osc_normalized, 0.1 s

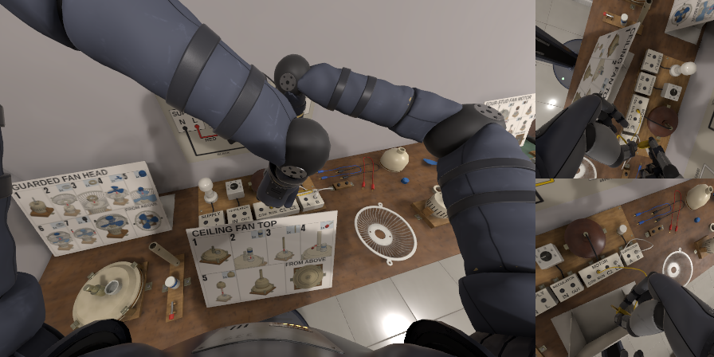R 483 -23 355, -45 43 -79, 48 -63 -61, 0, tips 16 38 125, 16 59 125, 6 45 63, -11 43 56, -22 42 51. L 413 -16 377, 81 -14 -57, 49 -38 79, 14, tips 15 -27 124, 15 -68 125, 7 -44 74, -10 -40 66, -21 -40 59. Base. Head 0 50. Camera 127 -2 714, 64 0 -76, 0 -100 0

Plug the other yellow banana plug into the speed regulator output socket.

[0.000, 0.000, 0.000, 0.000, 0.000, 0.000, 1.00, 0.000, 0.000, 0.000, 0.000, 0.000, 0.000, 0.000, 0.000, 0.000, 0.000, 0.000, 0.000, 0.000, 0.000, 0.000, 0.044, -0.022, -0.029, 0.019, -0.017, 0.013, 0.71, 0.000, 0.000, 0.000, 0.000, 0.000, 0.000, 0.000, 0.000, 0.000, 0.000, 0.000, 0.000, 0.000, 0.000, 0.000, 0.000, 0.000, 0.000, 0.000, 0.000]
